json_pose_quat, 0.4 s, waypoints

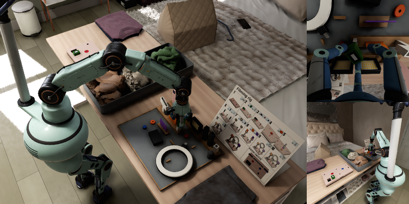R 340 -509 901, 0 1 -100, 77 64 1, 58, tips 0 -38 147, 30 18 149, -33 19 147. Base. Camera -498 -999 2098, 53 42 -74, 62 -78 -1
{"arm": {"position": [0.340, -0.509, 0.901], "rotation": [0.002, -0.423, -0.906, -0.007], "gripper": 0.058, "thumb": [0.000, -0.038, 0.147], "index": [0.030, 0.018, 0.149], "middle": [-0.033, 0.019, 0.147]}, "base": [0.000, 0.000, 0.000]}

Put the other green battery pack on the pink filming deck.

{"arm": {"gripper": 0.050, "index": [0.020, 0.012, 0.148], "middle": [-0.032, 0.019, 0.147]}, "base": [0.000, -0.001, 0.000]}
